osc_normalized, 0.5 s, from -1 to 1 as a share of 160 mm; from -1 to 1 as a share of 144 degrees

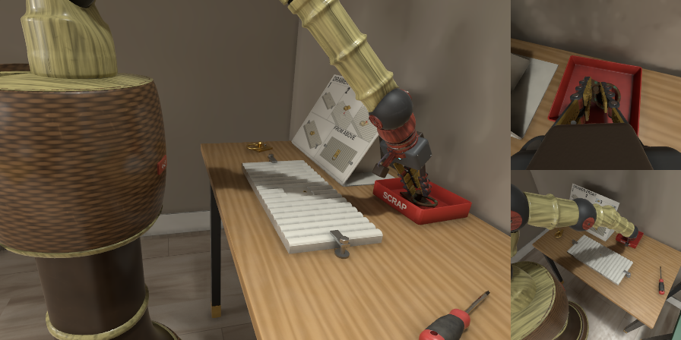R 831 68 30, 54 37 -76, 56 -83 0, 18. Base. Camera 430 -694 358, -2 93 -37, 100 3 4

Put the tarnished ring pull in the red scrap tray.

[-0.002, -0.002, -0.030, 0.000, 0.000, 0.000, 0.52, 0.000, 0.000, 0.000]
